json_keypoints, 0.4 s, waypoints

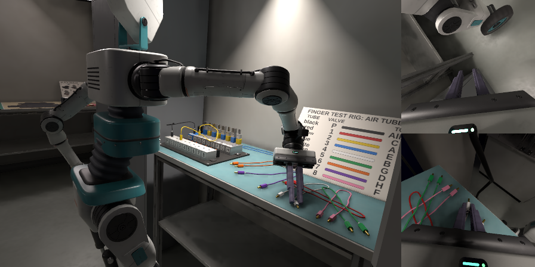R 393 -502 867, -48 -48 -73, -70 71 0, 12. L 64 372 513, 49 -19 -85, -77 36 -52, 30. Base. Camera -250 -860 1207, 58 78 -21, 81 -59 5
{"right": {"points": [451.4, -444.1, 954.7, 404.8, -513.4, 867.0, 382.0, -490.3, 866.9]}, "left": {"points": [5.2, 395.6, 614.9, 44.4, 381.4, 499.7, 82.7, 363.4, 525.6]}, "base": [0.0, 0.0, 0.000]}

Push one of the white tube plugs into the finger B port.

{"right": {"points": [443.5, -454.6, 999.3, 402.5, -507.8, 899.3, 389.1, -492.9, 898.9]}, "left": {"points": [5.1, 395.4, 615.1, 44.4, 381.4, 499.9, 82.6, 363.3, 525.8]}}
